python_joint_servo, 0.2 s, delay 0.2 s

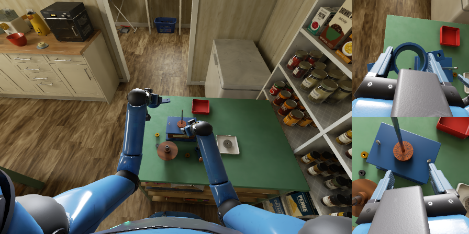R joints -18 8 101 2 -72 -13, 589 -43 148, 57 22 -79, 48 -87 10, 78. L joints -5 20 111 0 -86 0, 660 161 301, 70 -7 -71, -10 -100 0, 74. Torso joints 845. Base. Camera 106 6 864, 61 4 -79, 6 -100 0
right.servo_j([-0.311, 0.142, 1.765, 0.038, -1.249, -0.224])
right.gripper.move(0.078)
left.servo_j([-0.096, 0.349, 1.931, -0.002, -1.496, -0.001])
left.gripper.move(0.074)
torso.move(0.845)
base.move(0.000, 0.000, 0.000)

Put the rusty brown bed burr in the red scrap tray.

right.servo_j([-0.361, 0.150, 1.706, 0.011, -1.072, -0.007])
left.servo_j([-0.098, 0.350, 1.935, -0.003, -1.498, -0.001])
left.gripper.move(0.060)
